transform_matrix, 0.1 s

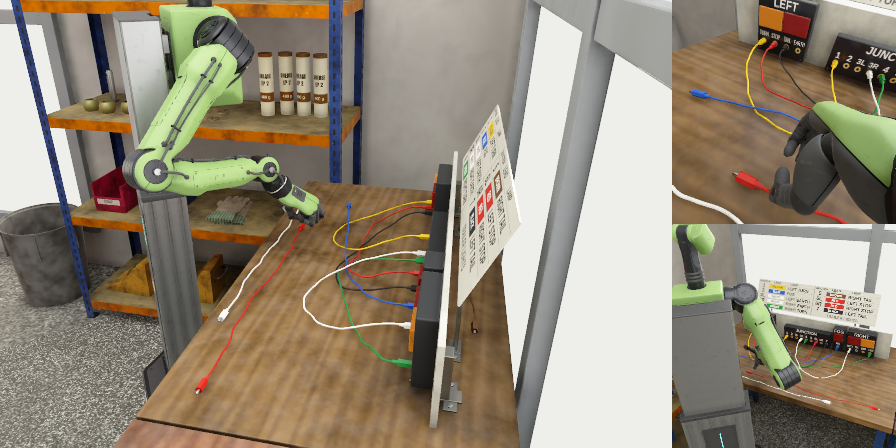R 242 -196 43, 13 37 -92, 85 -52 -9, 7, tips 18 31 106, 18 63 108, 6 43 74, -10 41 66. Base. Camera -229 -1475 697, 36 82 -44, 91 -40 0
matrix: 0.512 0.850 0.127 0.242 0.772 -0.520 0.365 -0.196 0.376 -0.089 -0.922 0.043; gripper: 0.007; thumb: 0.018 0.031 0.106; index: 0.018 0.063 0.108; middle: 0.006 0.043 0.074; ring: -0.010 0.041 0.066
base: 0.000 0.000 0.000

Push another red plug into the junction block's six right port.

matrix: 0.427 0.888 0.172 0.231 0.806 -0.459 0.373 -0.181 0.410 -0.021 -0.912 0.031; ring: -0.010 0.041 0.067
base: 0.000 0.000 -0.001
